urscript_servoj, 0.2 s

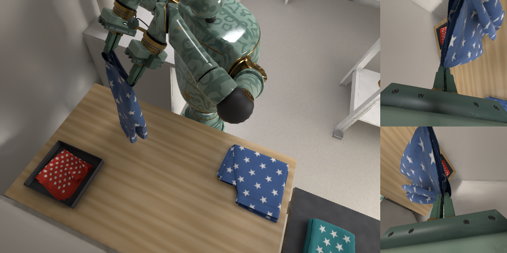R joints 127 27 -73 112 135 -128 40, 431 -72 525, 62 5 -79, 79 0 62, 5. L joints 131 29 -78 113 134 -122 36, 431 81 523, 61 -5 -79, -79 0 -61, 3. Torso joints 359. Base. Camera 606 563 1090, -34 -38 -86, -80 60 5
servoj([2.2139, 0.4662, -1.2759, 1.9562, 2.3519, -2.2272, 0.6959]) # right
rq_move(244) # right
servoj([2.2814, 0.5078, -1.3579, 1.9667, 2.3374, -2.1235, 0.6225]) # left
rq_move(247) # left
set_torso([0.359])
set_base([0.000, 0.000, 0.0000])

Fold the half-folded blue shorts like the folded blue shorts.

servoj([2.2152, 0.4664, -1.2755, 1.9578, 2.3516, -2.2280, 0.6956]) # right
rq_move(255) # right
servoj([2.2824, 0.5081, -1.3579, 1.9677, 2.3375, -2.1236, 0.6237]) # left
rq_move(243) # left
